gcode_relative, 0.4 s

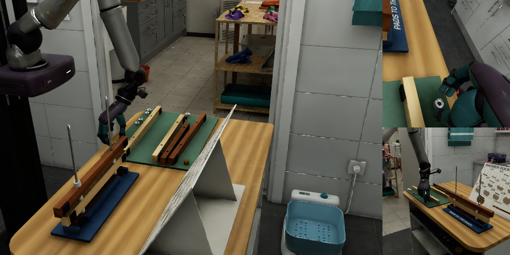R 407 -62 41, 9 -7 -99, -64 -77 0, 27, tips 15 26 125, 24 67 125, 7 68 126, -10 40 66, -21 39 60. Base. Camera 1011 -1160 689, -26 86 -44, 96 28 0

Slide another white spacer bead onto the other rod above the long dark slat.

G91 G1 X0.1 Y0.9 Z-13.2 A0.0 B0.0 C0.0 S27.1
